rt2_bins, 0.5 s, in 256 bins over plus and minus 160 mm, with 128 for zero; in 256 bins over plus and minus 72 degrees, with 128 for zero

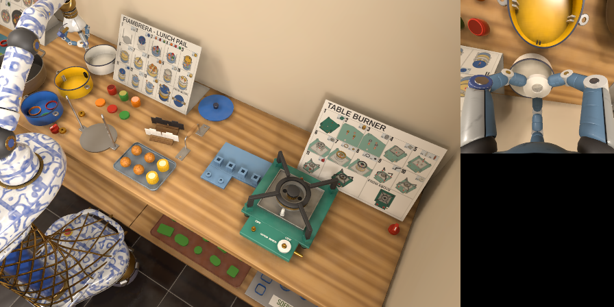R 642 258 1024, 1 1 -100, 32 95 1, 38, tips 0 -27 132, 23 14 132, -23 14 132. Base. Camera -157 -1002 2079, 50 30 -81, 53 -85 1

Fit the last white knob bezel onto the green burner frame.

0 128 128 128 128 128 128 213 128 128 128 128 128 128 128 128 128 125 40 128
